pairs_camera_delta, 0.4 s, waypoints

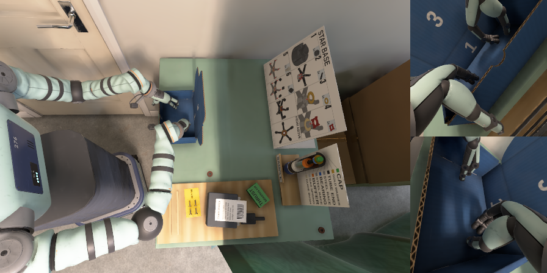R -100 -22 949, -9 38 92, 59 -72 35, 15, tips 12 25 105, 18 53 105, 3 53 105. L -177 -137 971, -8 24 97, -99 -10 -6, 81, tips 13 10 103, 18 -88 105, 4 -89 105. Base. Camera 930, 7 -27 -96

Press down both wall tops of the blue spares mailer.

R: position x=-3 y=-11 z=-17 rotation rx=+0.8 ry=+0.1 rz=+1.9 grip=+25 thumb thumb_x=+0 thumb_y=-14 thumb_z=+0 index index_x=+0 index_y=+15 index_z=+0 middle middle_x=+0 middle_y=+15 middle_z=+0 | L: position x=+3 y=-6 z=-17 rotation rx=-0.4 ry=-0.8 rz=-0.3 thumb thumb_x=+0 thumb_y=+0 thumb_z=+0 index index_x=+0 index_y=-1 index_z=+0 middle middle_x=+0 middle_y=+0 middle_z=+0 | base forward=+0 left=+0 turn_left=+0.0
